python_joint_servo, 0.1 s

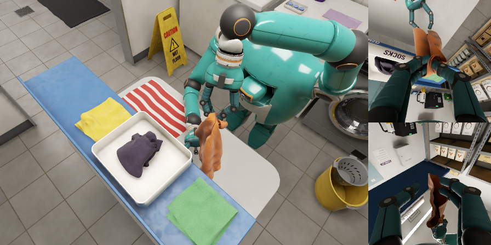R joints 37 19 -30 103 11 1 -72, 550 46 1046, 64 67 37, -73 69 1, 38, tips 0 -28 145, 12 27 146, -12 27 147. L joints 159 34 -119 57 -48 94 154, 524 58 1308, 30 17 -94, -39 92 4, 0, tips 0 12 146, 12 -5 148, -12 -3 146. Torso joints 460. Base. Camera 845 239 1809, -41 -37 -83, -70 72 2
right.servo_j([0.648, 0.328, -0.525, 1.797, 0.198, 0.017, -1.251])
right.gripper.move(0.038)
right.move_thumb(0.000, -0.028, 0.145)
right.move_index(0.012, 0.027, 0.146)
right.move_middle(-0.012, 0.027, 0.147)
left.servo_j([2.769, 0.585, -2.072, 0.990, -0.832, 1.644, 2.692])
left.gripper.move(0.000)
left.move_thumb(0.000, 0.012, 0.146)
left.move_index(0.012, -0.005, 0.148)
left.move_middle(-0.012, -0.003, 0.146)
torso.move(0.460)
base.move(0.000, 0.000, 0.000)

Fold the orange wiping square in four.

right.servo_j([0.670, 0.313, -0.525, 1.776, 0.195, 0.011, -1.250])
right.move_thumb(0.000, -0.027, 0.145)
right.move_middle(-0.012, 0.026, 0.146)
left.servo_j([2.769, 0.585, -2.072, 0.990, -0.831, 1.644, 2.693])
left.move_thumb(0.000, -0.021, 0.125)
left.move_index(0.012, 0.023, 0.131)
left.move_middle(-0.012, 0.020, 0.132)
